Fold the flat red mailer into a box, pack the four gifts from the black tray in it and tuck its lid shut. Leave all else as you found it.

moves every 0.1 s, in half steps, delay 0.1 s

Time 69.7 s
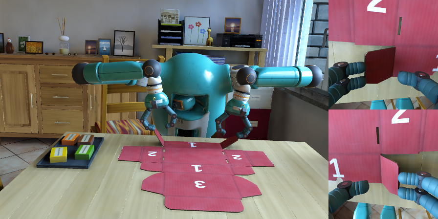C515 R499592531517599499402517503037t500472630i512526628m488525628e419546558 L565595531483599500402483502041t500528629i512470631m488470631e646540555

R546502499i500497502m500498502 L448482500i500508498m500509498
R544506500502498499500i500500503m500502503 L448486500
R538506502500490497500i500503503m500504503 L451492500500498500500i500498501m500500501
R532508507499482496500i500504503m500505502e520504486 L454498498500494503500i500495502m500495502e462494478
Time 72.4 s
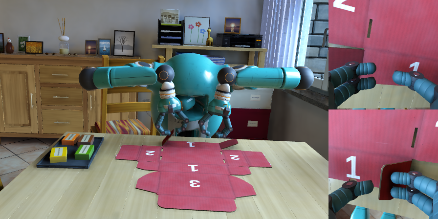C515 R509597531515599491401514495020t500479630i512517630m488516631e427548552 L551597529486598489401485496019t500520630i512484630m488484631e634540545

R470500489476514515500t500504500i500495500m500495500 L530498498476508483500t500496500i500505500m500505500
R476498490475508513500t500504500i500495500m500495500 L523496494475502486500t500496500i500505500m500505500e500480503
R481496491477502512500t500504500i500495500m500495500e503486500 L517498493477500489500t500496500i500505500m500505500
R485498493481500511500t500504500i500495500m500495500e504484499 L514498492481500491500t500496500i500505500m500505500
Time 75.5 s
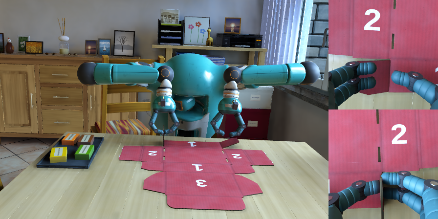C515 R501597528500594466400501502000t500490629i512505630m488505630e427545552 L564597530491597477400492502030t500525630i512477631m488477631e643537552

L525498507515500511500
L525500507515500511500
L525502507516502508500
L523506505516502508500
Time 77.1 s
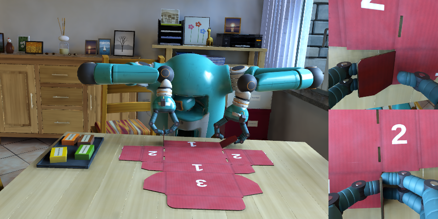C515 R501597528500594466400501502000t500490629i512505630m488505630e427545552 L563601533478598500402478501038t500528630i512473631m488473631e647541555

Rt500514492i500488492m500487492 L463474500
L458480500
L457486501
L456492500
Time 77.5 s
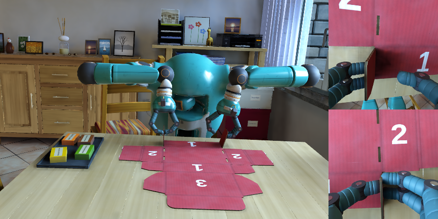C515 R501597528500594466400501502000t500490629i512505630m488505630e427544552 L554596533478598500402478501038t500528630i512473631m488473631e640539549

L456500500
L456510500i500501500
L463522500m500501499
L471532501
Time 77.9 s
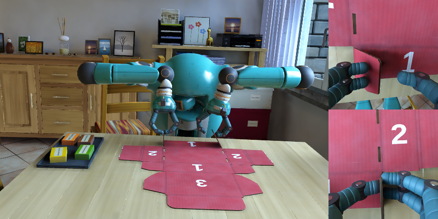C515 R501597528500594466400501502000t500490629i512505630m488505630e427544552 L545598533478598500402478501038t500528630i512473631m488473631e632541543

L483536500
L493536500
L497526500e496504498
Lm500500501e497496500
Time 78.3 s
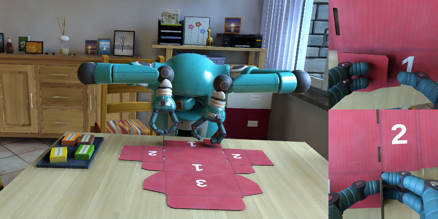C515 R501597528500594466400501502000t500490629i512505630m488505630e427544552 L543605533478598500402478501037t500528630i512474630m488473630e629544542

Li500499501
L502504499
Li500498501
hold
L500500500t500496500i500503501m500504501
L502488499t500495500i500504501
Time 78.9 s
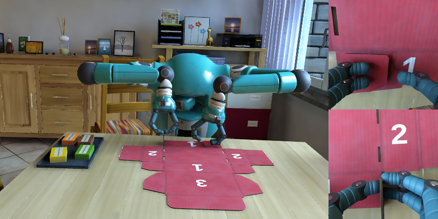C515 R501597528500594466400501502000t500490629i512505630m488505630e427544552 L543605533478598500402478501036t500528630i512474630m488474630e629544542

L504474499t500495500i500505500m500505500
L512466499499500498500i500505500m500505500
L519466499496500498500t500498500i500505500m500505500
L530476498487498492500t500498500i500505500m500505500
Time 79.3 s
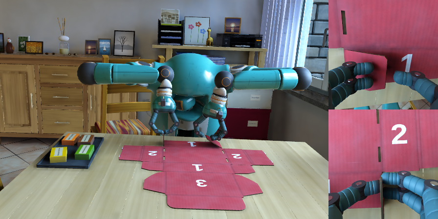C515 R501597528500594466400501502000t500490629i512505630m488505630e427544552 L545600533479598499402479501026t500523630i512480631m488479631e630541543

L539488497481498487500t500497500i500505500m500505500
L541498495477498485500t500496500i500505500m500505500
L537500493476496483500t500496500i500505500m500505500
L530498493474496484500t500496500i500505500m500505500
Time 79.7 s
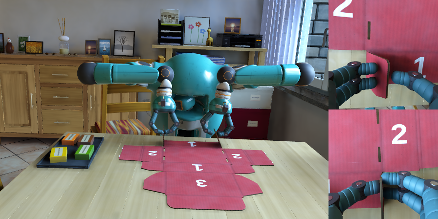C515 R501597528500594466400501502000t500490629i512505630m488505630e427544552 L554597532490598482401490501015t500519630i512486631m488486631e634537546

L523496491475498486500t500496500i500505500m500505500
L516496491479500488500t500496500i500505500m500505500
L511498495484500492500t500495500i500505500m500505500
L507500495t500495500i500505500m500505500
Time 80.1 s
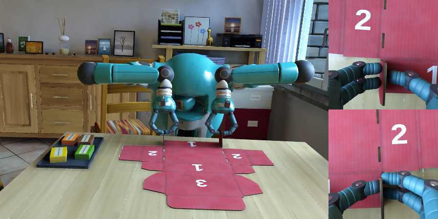C515 R501597528500594466400501502000t500490629i512505630m488505630e427544552 L558596530498594467400499501004t500514630i512492631m488492631e633535545

Lt500495500m500504500
Lt500500499i500501499m500501499
Lt500495495i500505496m500505496
Lt500489491i500509493m500509493
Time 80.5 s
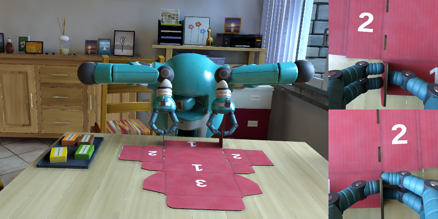C515 R501597528500594466400501502000t500490629i512505630m488505630e427544552 L558596529499594466400499501001t500512630i512494631m488494631e633535546

Lt500485489i500512492m500512492
hold
L498500501t500486491i500512493m500512493
hold
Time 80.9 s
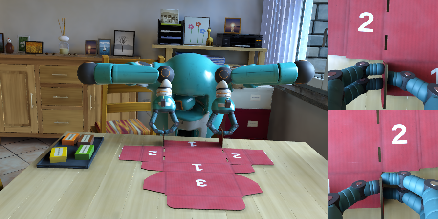C515 R501597528500594466400501502000t500490629i512505630m488505630e427544552 L558597530499594466400499501000t500510629i512495630m488495630e633535546

hold
Rt500513492i500487491m500487491
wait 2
R498508501 L499504498
R497508500503498500500 L499506498500500500500
R499508498508498501500 L495508496506500498500
R503508493515498504500 L493508493514500495500
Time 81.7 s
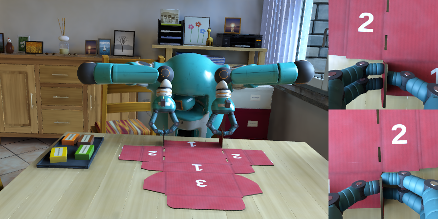C515 R501597528500594467400501502000t500490629i512505630m488505630e427544552 L558597529499594466400500501000t500510629i512495630m488494630e633535545

R509508489525500507500 L489508488524498493500
R513506483534500510500 L486508483533498491500e468498483
R514508482539500509500 L485508479539498492500
R513508481539502507500 L488508479539496492500
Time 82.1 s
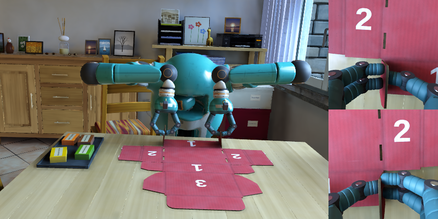C515 R502597526495599485400495501000t500490629i512505629m488505630e434545548 L556597528505599485400505501000t500510629i512495629m488494630e626535542

R509508481538502502500 L493510480539496497500m500514491
R503508480538504498500 L499510478538496502500
R495510479534504493500 L507512478535496507500
R489510478530502491500i500488493m500485490 L514512478530496511500
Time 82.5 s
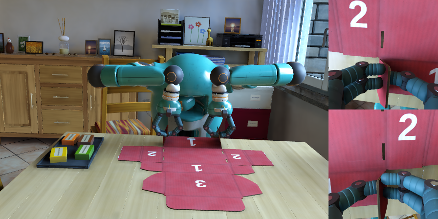C515 R503597523492599509400492501000t500490629i512505629m488506631e439546545 L555596525508599509400508501000t500510629i512495629m488493631e622537539

R486510480519502489500 L517514478520498510500
R486510483509502489500 L516514484510498510500
R490510490 L510514490
hold
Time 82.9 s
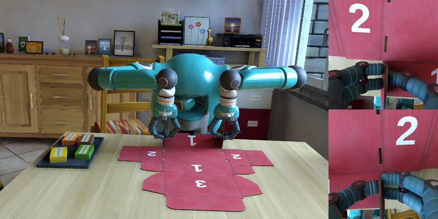C515 R500597520500597523400500501000t500490629i512505629m488505629e438549545 L558596521500597523400500501000t500510628i512495629m488495629e625540540

L502512496
R499508498
L502512496
R499512491502500499500 L502516489
R500516483504500499500 L502520482503500500500
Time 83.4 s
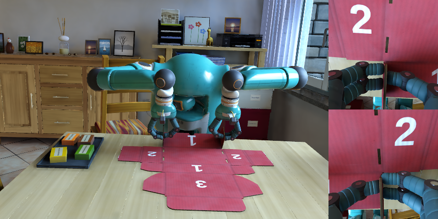C515 R500597519501597523400500501000t500490629i512505630m488505629e438549545 L558596521499597523400499501000t500510628i512495630m488494629e625541540

R499522478 L501524477504500499500
R498526477503500500500 L501528474
R499530478 L503532476502498499500
R500532480i500487491m500487493 L502534479
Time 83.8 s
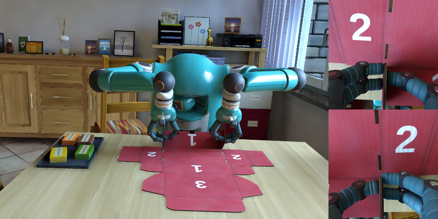C515 R500599515501597526400501501000t500490629i512505630m488505629e440551544 L558598516499597525400499501000t500509628i512495631m488494629e623543539

R498534484 L501536484502500499500t500487492i500513491m500513494
R501534487 L502536486
R500532490 L502534489
R500528493 L501530492
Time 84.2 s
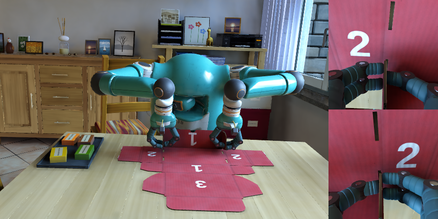C515 R500604512501596526400501501000t500490629i512505631m488505629e442553543 L558603513499596526400499501000t500509628i512494631m488494629e621545538

R499520496 L502522496t500487493i500514490
hold
Ri500487489m500488494
hold
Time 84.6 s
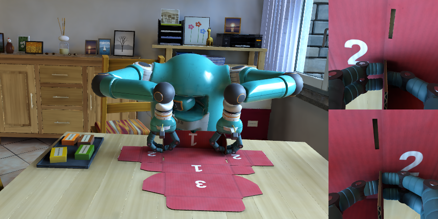C515 R500606511501596526400501501000t500490629i512505631m488505629e442554543 L558606512499596526400499501000t500509628i512495631m488494629e620546537

Rt500510494i500490492m500491496 Lt500490495i500511492m500509496
R500506500t500504498i500496498m500496499 L503508500t500497499i500504498m500504499
R500504500t500499500i500501500m500501500 L502506499t500501500i500499500m500499500
R500500500t500498500i500502500m500502500 L502502499t500502500i500498500m500498500
R499496498t500497500i500504500m500503500 L502498499t500503500i500497499m500496500
R497492490497500500500t500496500i500504499m500504500 L503494490497500500500t500504500i500496499m500496500
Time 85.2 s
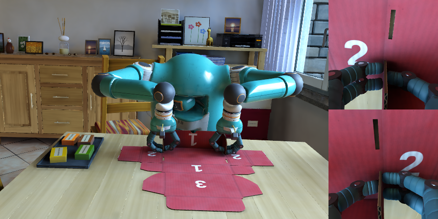C515 R500606511501597526400501501002t500487629i512507631m488507629e442554543 L558605511499597526400499501002t500512628i512492631m488492629e620546537

R497488478496500501500t500488501i500515499m500514501 L500488480494500499500t500513502i500485499m500487501
R496484463490500500500t500484502i500517500m500518502 L500484466490498500500t500516502i500483499m500483501
R493480453486500500500t500489501i500515500m500516502 L502482452486498500500t500512502i500485500
R487482443483500497500m500509501 L511486443483498504500m500491501e497486500
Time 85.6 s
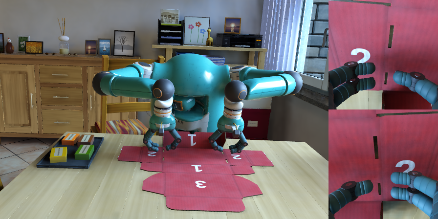C515 R499603504501598519400501501032t500473631i512523631m488523630e444551542 L558602504499598519400499500032t500526630i512477630m488477630e619544537

R476488436485500493500i500504500 L521490436483500507500e508490504
R463496428483500487500 L535496428484498512500e521500509
R454502425483500483500t500500499 L545502426484498516500t500500499e526510509
R450508427483502483500 L548508429486498518500e527510510
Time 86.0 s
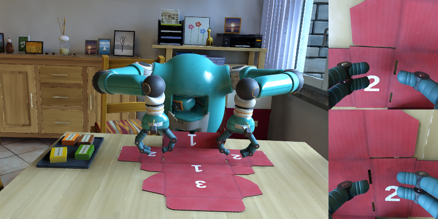C515 R492601488509599508400509500037t500472630i512526631m488526631e442551543 L565601489491599508400491499038t500528630i512473631m488473630e622544538

R456516435487502485500 L543516437486500515500e524518510
R470524455490500490500 L530526456490500510500e512520503
R485528476494500495500 L515530477495500506500
R493522490 L506522491
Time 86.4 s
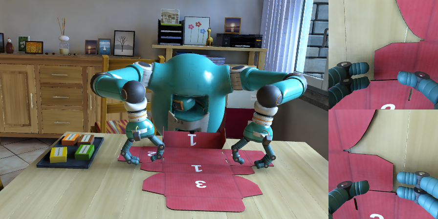C515 R485605478518598501402518500037t500472629i512527631m488526631e441553544 L571605479482598501402482500038t500528629i512473631m488473631e625547539

R497522500 L502520499
hold
L498506501
R502506499502500499500
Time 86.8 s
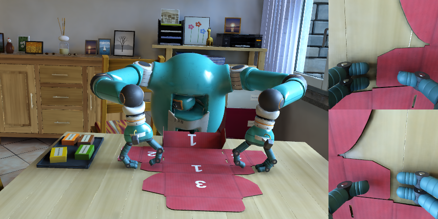C515 R485607478517598500402517500037t500472629i512526630m488526630e441554544 L572607479482598500402482500037t500528629i512473630m488474630e625548540

Ri500501501m500501501
hold
R501506502m500502501 Lm500499501
R504506502i500502501 L493506500i500499501
R508506501 L488506501
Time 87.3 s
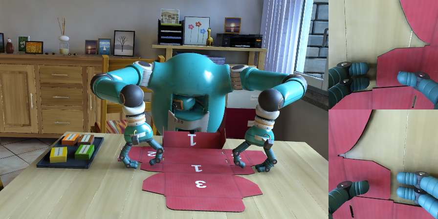C515 R485607478518598500402518500037t500472629i512527630m488527630e441554544 L572607479482598500402482500038t500528629i512473630m488473630e625548539

R512504503 L484506502
R513504505i500501502 L483504500
R515504504 L481504501
R514504502 L484504502i500500501m500499501
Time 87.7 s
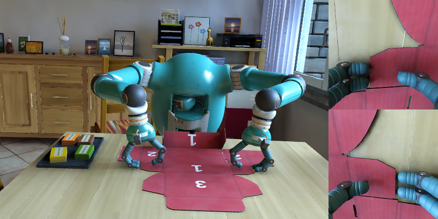C515 R488607478518598500402518500039t500472629i512528631m488528631e442554543 L568607479482598500402482500038t500528629i512473630m488473630e623548539

R512500503i500500501m500500501 L486500500
R512494503i500499501 L486494500i500500501
R510486503i500497500m500498500 L487486502m500502501
R510478503 L488476501i500503500
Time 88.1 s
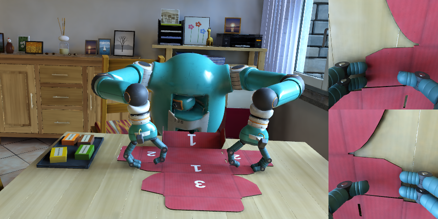C515 R489606479517598501402517501041t500472629i512531632m488530632e442554543 L567606479483598500402483500042t500528629i512469632m488469632e622548538

R513468501i500495499m500496498 L487468502i500505499m500505499
R517466500i500494498m500495498 L482466503m500506498
R526464501i500493498m500494498 L472464503i500507498m500507498
R536462502i500492498m500494498 L464462501i500507497m500508497
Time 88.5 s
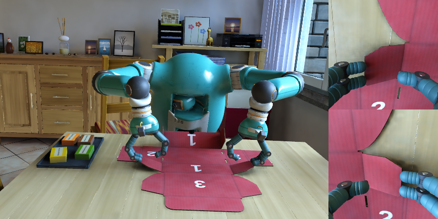C515 R490600478517598500402517501041t500472629i512531632m488530632e443551543 L566600479483599500401483500042t500528629i512469632m488469632e621546538

R546464502i500492498m500493498 L454464501500500503500i500508497m500509497
R551474503i500491498m500493498 L448474500i500509497m500510497
R553486502 L444486501
R553496502502498499500i500494500 L444496501m500506500
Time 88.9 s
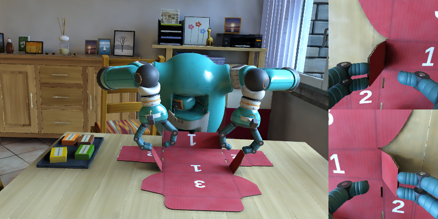C515 R498591479517598500402517501036t500472629i512525629m488524629e448547541 L558592479482598500402482500036t500528629i512476628m488475628e616542536

R551504503502496499500i500497501 L449504497501496502500i500501502
R548508505502492499500i500500502m500502502 L455508495501492502500i500498503m500499503
R541514510502482496500i500502503m500504503 L461512491500482503500i500496504m500497504
R532518514503472493500i500504503m500505503 L469516488499472506500i500494504m500495504
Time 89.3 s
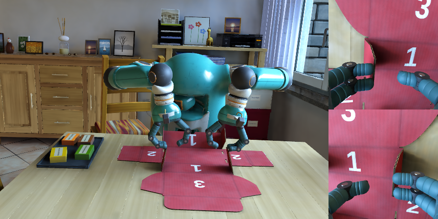C515 R509591480519598501402519493032t500472629i512520628m488523630e456547539 L547592478481598499402481493032t500528630i512478630m488479629e607542534

R525526514501472494500i500506504m500504501 L475524489499472506500i500495501m500494503
R520532510500478497500i500507503 L479532491500478503500
R515538507500486497500i500505502 L484538494498486501500m500497501
R510542503502492499500i500504501 L490542497498492501500
